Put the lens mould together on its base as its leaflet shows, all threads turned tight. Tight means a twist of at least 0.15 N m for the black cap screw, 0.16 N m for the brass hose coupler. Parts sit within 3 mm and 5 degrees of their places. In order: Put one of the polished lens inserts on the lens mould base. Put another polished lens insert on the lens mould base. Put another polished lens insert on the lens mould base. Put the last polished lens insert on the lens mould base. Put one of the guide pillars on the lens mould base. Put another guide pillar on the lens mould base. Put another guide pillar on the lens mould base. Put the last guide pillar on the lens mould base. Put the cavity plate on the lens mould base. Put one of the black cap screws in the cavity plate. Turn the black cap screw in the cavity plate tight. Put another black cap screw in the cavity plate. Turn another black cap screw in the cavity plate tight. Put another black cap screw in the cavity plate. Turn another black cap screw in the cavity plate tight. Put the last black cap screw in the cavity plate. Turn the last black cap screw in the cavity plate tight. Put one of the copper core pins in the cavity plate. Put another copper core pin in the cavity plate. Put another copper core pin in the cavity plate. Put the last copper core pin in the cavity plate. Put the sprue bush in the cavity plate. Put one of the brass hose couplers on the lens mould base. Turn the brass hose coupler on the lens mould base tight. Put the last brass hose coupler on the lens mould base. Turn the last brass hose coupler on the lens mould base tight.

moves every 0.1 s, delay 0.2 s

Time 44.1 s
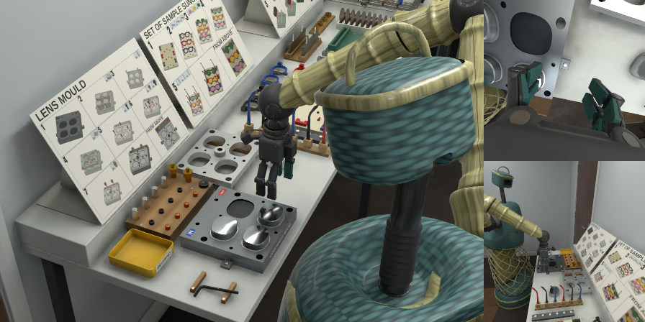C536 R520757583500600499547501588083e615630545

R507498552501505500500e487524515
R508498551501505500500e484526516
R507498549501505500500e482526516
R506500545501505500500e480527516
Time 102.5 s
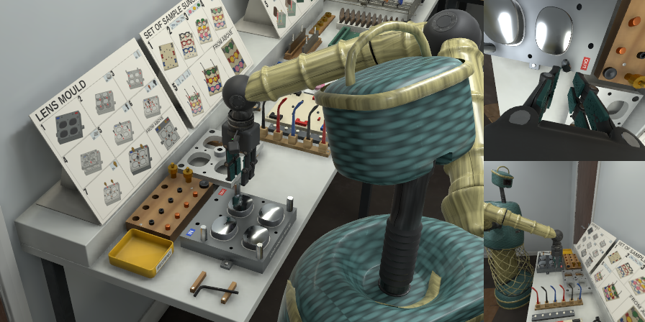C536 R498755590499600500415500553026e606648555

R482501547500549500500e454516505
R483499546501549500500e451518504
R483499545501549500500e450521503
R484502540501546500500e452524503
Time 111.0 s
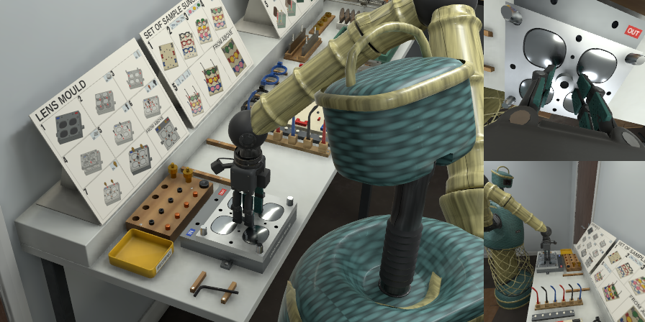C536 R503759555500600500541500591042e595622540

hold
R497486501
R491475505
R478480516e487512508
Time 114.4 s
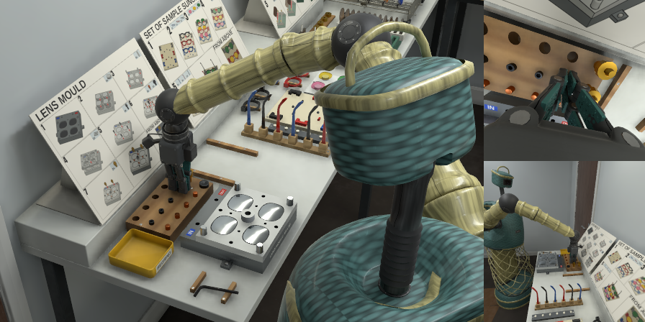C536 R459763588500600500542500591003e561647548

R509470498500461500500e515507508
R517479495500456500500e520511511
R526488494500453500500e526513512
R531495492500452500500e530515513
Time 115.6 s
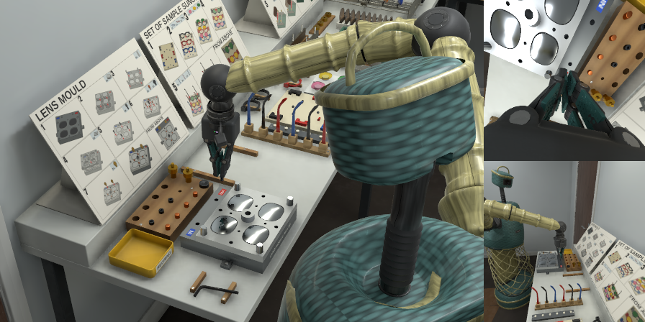C536 R488745581499600500402499518003e603648556

R534501491500453499500e528517503
R533501491500455499500e526517502
R526502493499463500500e519516502
R518506495499473500500e510514503
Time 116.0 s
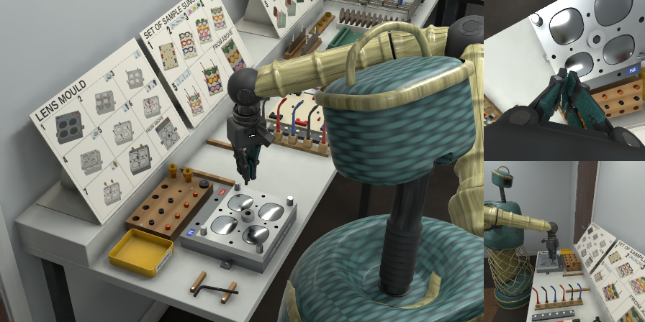C536 R503746578500600501415500448003e620654556

R510513496500486499500e499513505
R504516498
R501512498
R501505498500500500500
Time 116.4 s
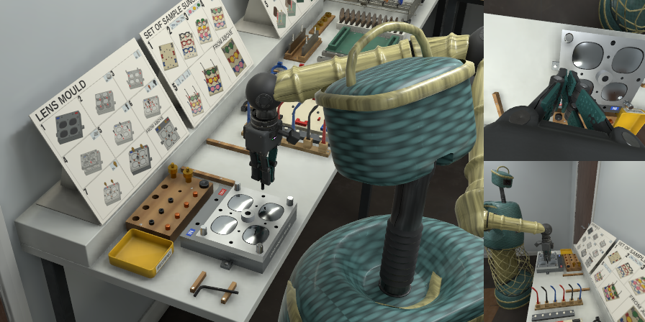C536 R512748576500600500443500418003e629658556

hold
R500499499
hold
hold
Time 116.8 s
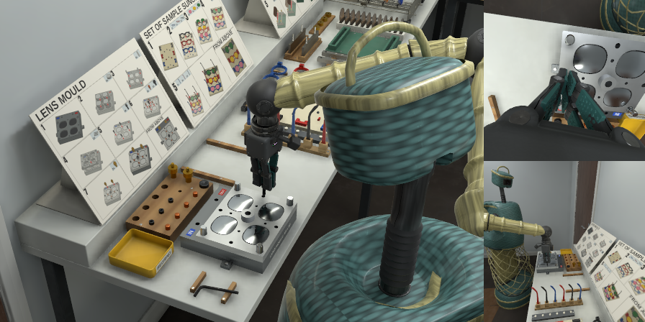C536 R512752576500600500443500418003e629659556

hold
R500503499
R499506499
R499508499
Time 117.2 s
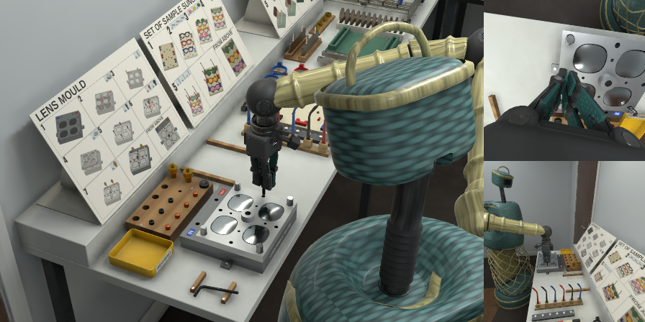C536 R512751576500600500443500418003e628659556

R500507499
hold
hold
hold
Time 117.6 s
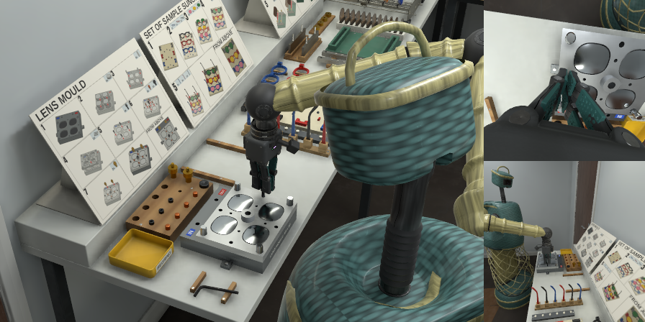C536 R512754576500600500443500418003e628660557

R500505498
R500510498
R500510499
R500508499
hold
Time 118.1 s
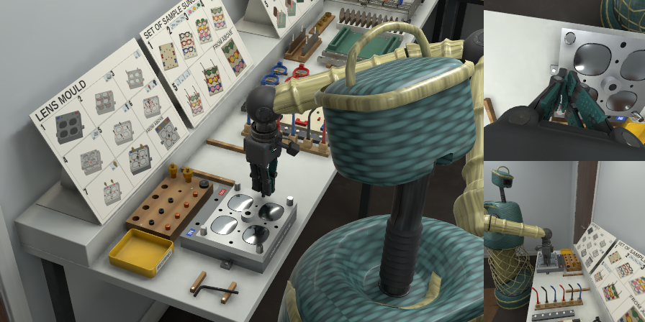C536 R512756576500600500443500418003e627660557

hold
R500502499
R500502499500503500500e493508504
R500502499500521500500e492507504
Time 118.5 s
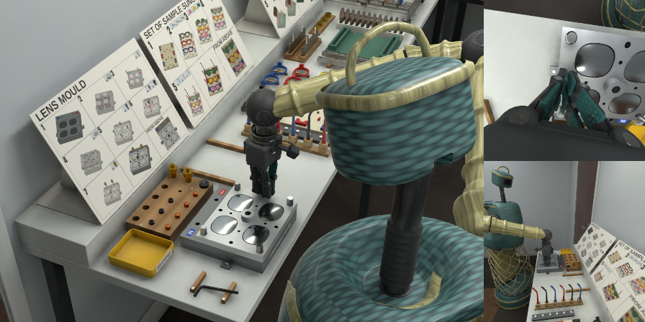C536 R512758576500600500443500418003e627661557

R500502499500541501500
R500503499500550501500
R500503499500551500500e487495501
R500502499500552499500e486497502
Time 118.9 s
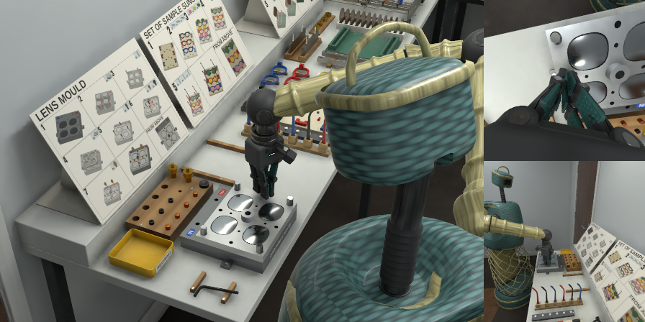C536 R512758576499600500415500447003e627660557

R500502499500552500500
R500502499500552500500e486495501
R500502499500552500500
R500502499500552500500e484495501
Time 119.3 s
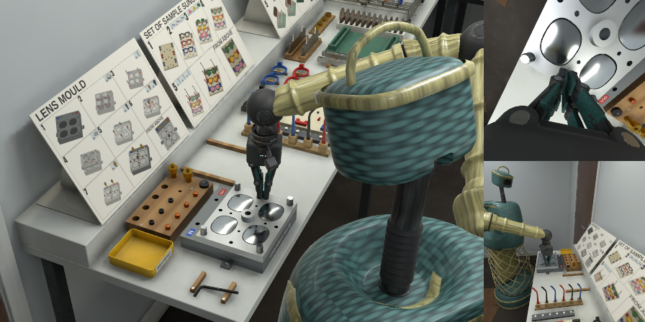C536 R512758576499600500402499520003e625655556

R500502499500552500500
R500502499500552500500e483494500
R500502499500553500500e483494500
R500502499500554500500
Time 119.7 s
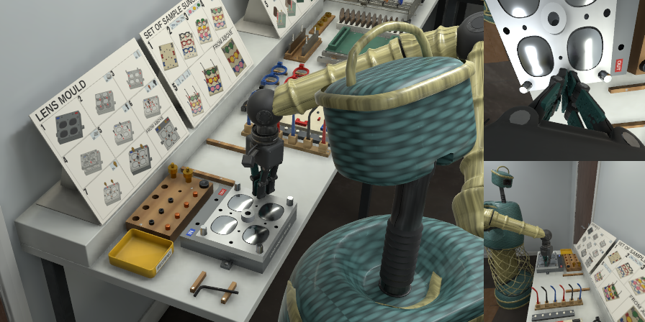C536 R512758576499600500444500583003e622650554

R500502499500555500500e480490499
R500502499500555500500e481493500
R500502499500554500500
R500502499500554500500e478491498
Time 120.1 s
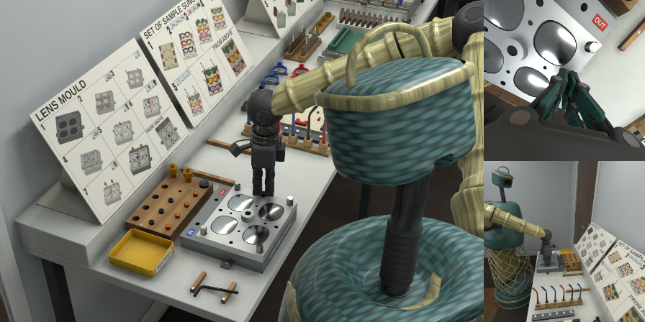C536 R512758576500600500521500598003e619643552

R500502499500554500500
R500502499500554500500e475489496
R500502499500554500500
R500502499500554500500e472488495
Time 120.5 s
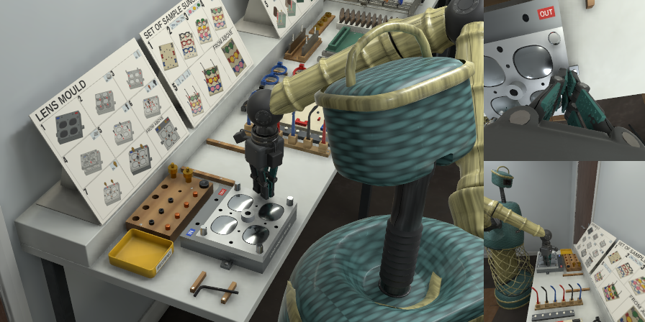C536 R512758576499600500585500553003e613636548

R500502499500554500500
R500502499500554500500e469489493
R500502499500554499500
R500502499500554500500e466489492
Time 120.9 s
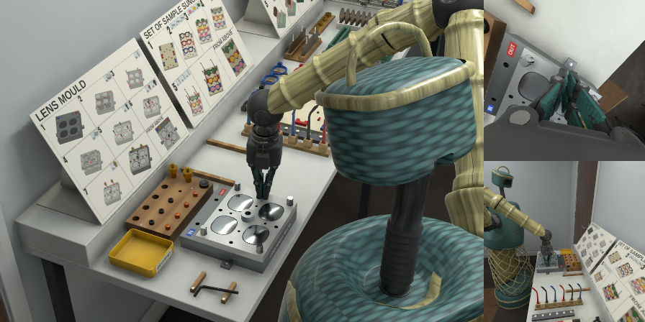C536 R512758576499600500597501475003e605626543

R500502499500554500500
R500502499500542500500e470495494
R500502499500520499500
R500502499500505500500
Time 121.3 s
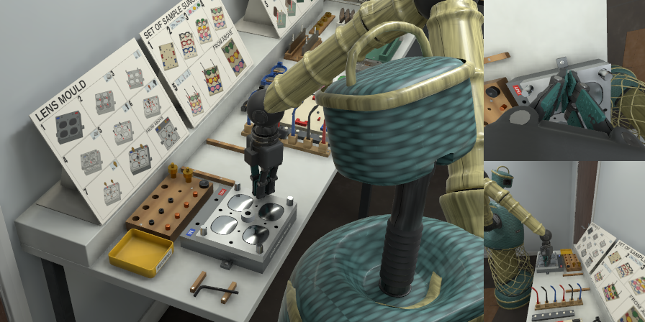C536 R512758576499600500551500414003e594617536

hold
hold
R500502499500499500514
hold
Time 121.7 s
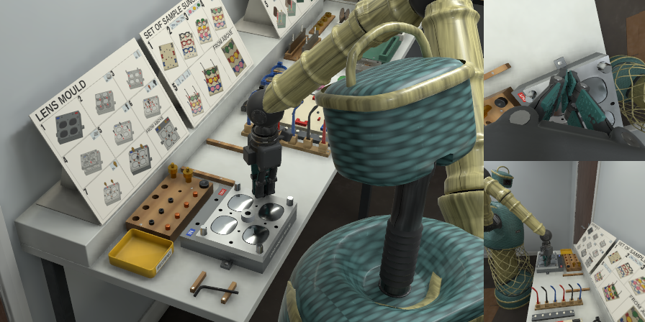C536 R512758576500600500542500409003e591615534

hold
hold
R500500499501488500500
R500500499501467500500e513523520
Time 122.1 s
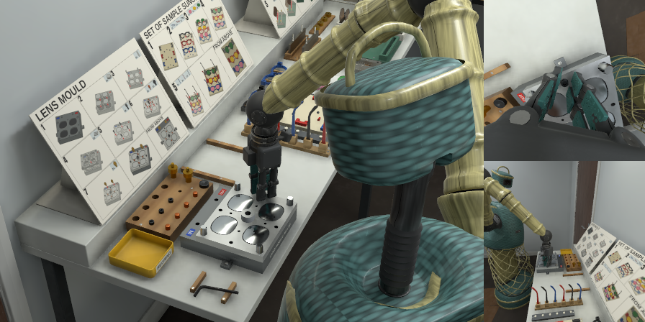C536 R512759576500600500542500409020e591615534

R500501499500452500500
R502501500500447500500e523534526
R501501499500446500500
R500500498500446499500e518534523
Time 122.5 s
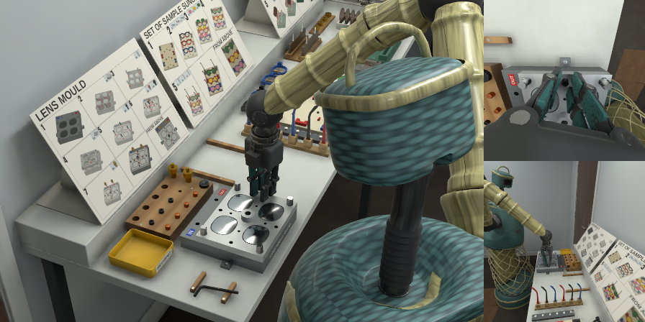C536 R512759576500600500582500442020e597619538

R500500498500446499500
R500501499500446500500e513532519
R500502499500446500500
R501501499500447500500e509530516
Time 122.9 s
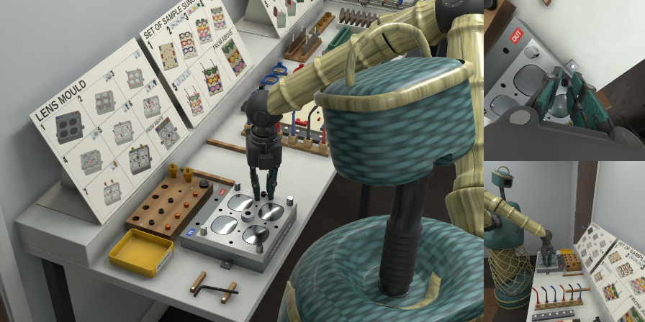C536 R512759576500600500598500519020e608630545

R500500498500447500500
R500501499500446500500e506527514
R500501499500446500500
R500501499500446500500e503526512
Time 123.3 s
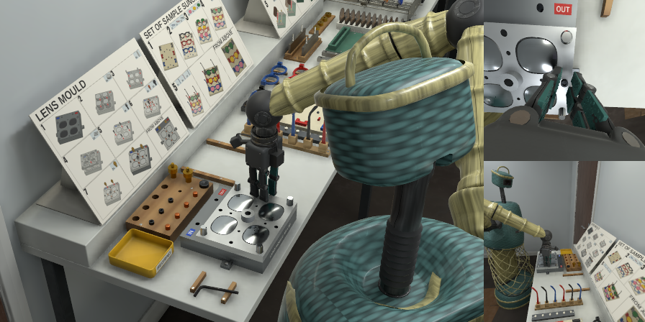C536 R512759576500600500554500584020e615639550

R500500498500446500500
R501501498500447500500e501524511
R500501499500447500500
R501502499500446500500e499522509
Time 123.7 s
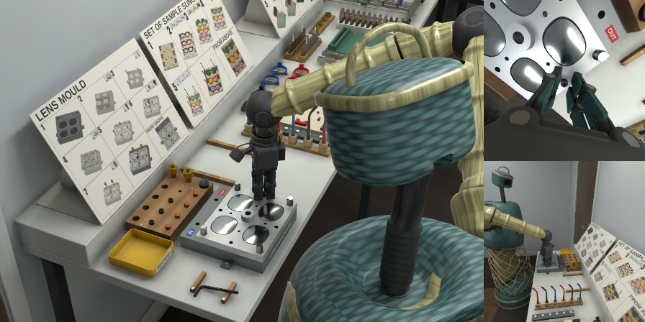C536 R512759576500600500477500597020e620646553

R500500499500446500500
R500500499500448500500e498520508
R500500499500449500500
R500501498500449500500e496519508
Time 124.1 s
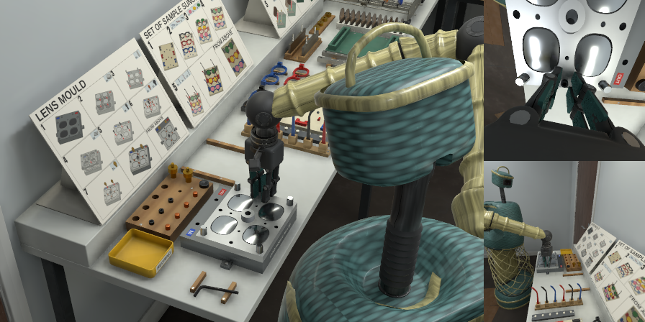C536 R512759576500600500414500551020e623653555

R500501498500449500500
R500501499500449500500e497518507
R500501499500449500500
R500501499500449500500e495516506
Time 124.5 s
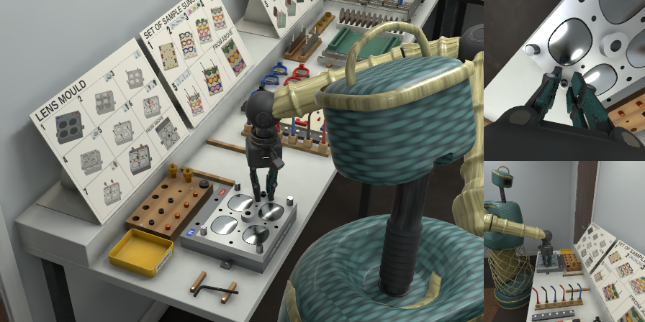C536 R512759576500600500403500477020e625658557

R500500499500453500500
R501500498500472500500
R500500499
R500500499500499500500
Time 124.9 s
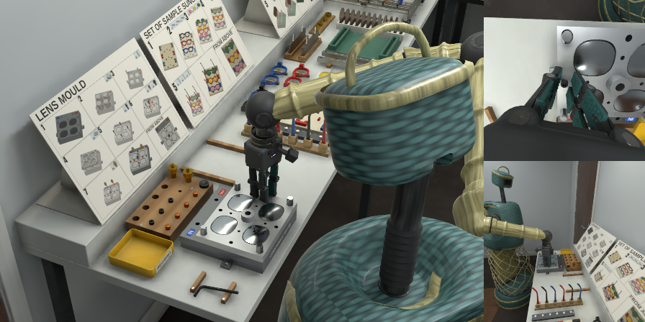C536 R512759576500600500440500420020e627662558

R500500499500500500480
hold
hold
hold
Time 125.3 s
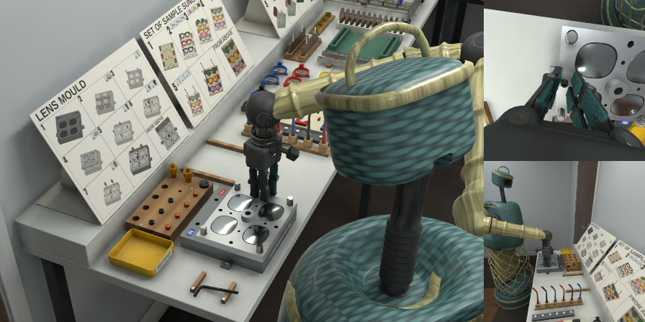C536 R512759576500600500442500418015e627662558

R500500499500505500500
R500500499500524500500e491503503
R500500499500542500500
R500500499500550500500e488496501
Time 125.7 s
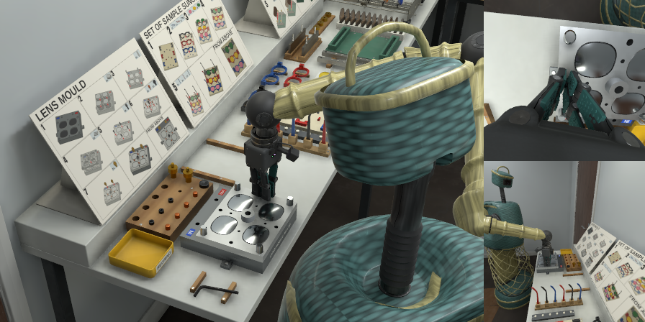C536 R512759576500600500437500423006e627662558

R500500499501552500500
R500500499501552500500e488495501
R500500499500552500500
R500500499500553500500e486495501
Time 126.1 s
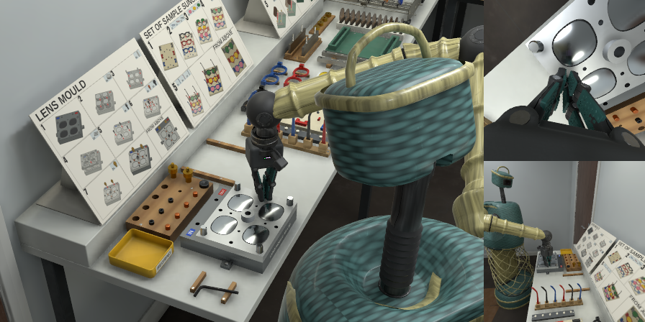C536 R512759576500600500401500486006e626658557

R500500499500553500500
R500500499500552500500e485495501
R500500499500552500500
R500500499500552500500e484494500
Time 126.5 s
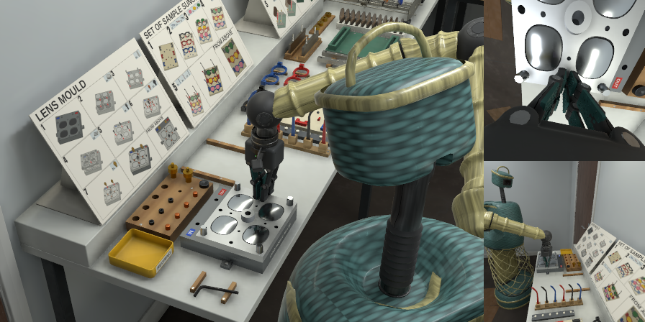C536 R512760576499600500420500560006e624653555

R500500499500552499500
R500500499500552500500e483493500
R500500499500552500500e483493500
R500500499500552500500e481492499
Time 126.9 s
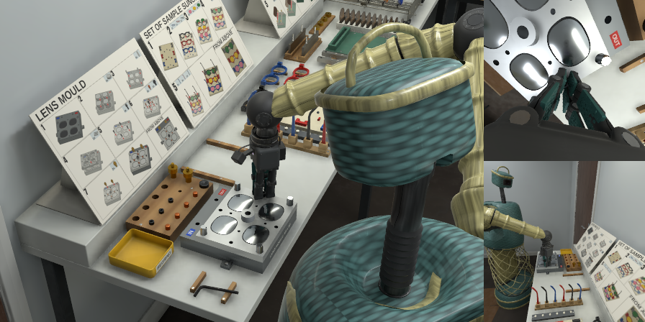C536 R512760576500600500485500599006e620648553

R500500499500552500500e480491498
R500500499500552500500e479491498
R500500499500552499500e478490498
R500500499500553499500
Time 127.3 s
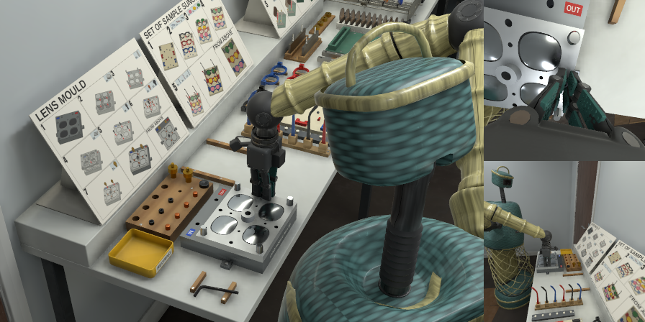C536 R512760576499600500559500581006e616641551

R500500499500553500500e476489496
R500500499501552500500e476490496
R500500499500552500500
R500500499500552500500e471488493
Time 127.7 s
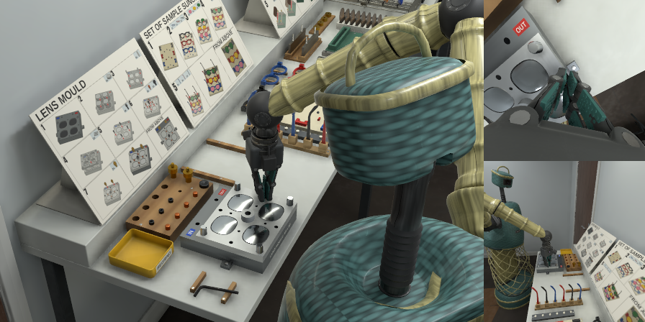C536 R512760576500600500599500515006e610633547

R500500499500552499500e470488492
R500500499500552499500e468489492
R500500499501552500500
R500500499501552500500e465489490
